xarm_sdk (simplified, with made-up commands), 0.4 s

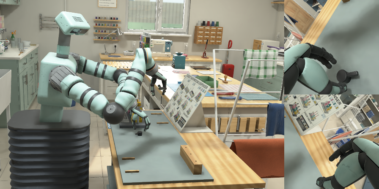R 496 -264 273, 0 0 -100, 94 34 0, 26, tips 12 13 104, 13 66 106, 6 36 62. L 440 -127 50, 0 0 -100, -93 36 0, 41, tips 12 -12 104, 20 -66 105, 5 -67 105. Base. Camera 164 -1729 631, 17 96 -24, 99 -16 5
right.set_servo_cartesian([496.2, -264.3, 273.4, 179.8, 0.0, 109.9])
right.set_gripper_position(271)
right.move_thumb(12.3, 12.8, 104.2)
right.move_index(12.5, 65.8, 105.6)
right.move_middle(5.5, 36.3, 62.3)
left.set_servo_cartesian([440.2, -127.4, 50.5, 179.9, 0.0, -111.1])
left.set_gripper_position(438)
left.move_thumb(12.4, -12.3, 104.4)
left.move_index(20.4, -66.0, 104.9)
left.move_middle(5.2, -66.8, 105.0)
base.move(0.0, 0.0, 0.0)

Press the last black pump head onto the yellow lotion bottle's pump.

right.set_servo_cartesian([496.2, -264.5, 273.3, 179.9, 0.0, 109.9])
right.set_gripper_position(275)
right.move_thumb(11.9, 12.8, 104.2)
right.move_index(12.6, 65.7, 104.8)
right.move_middle(5.5, 36.3, 62.4)
left.set_servo_cartesian([439.0, -127.2, 28.4, 179.9, 0.0, -111.1])
left.set_gripper_position(313)
left.move_thumb(12.5, -19.2, 104.4)
left.move_index(20.4, -61.0, 104.9)
left.move_middle(5.2, -60.0, 105.0)
base.move(0.0, -0.2, 0.0)
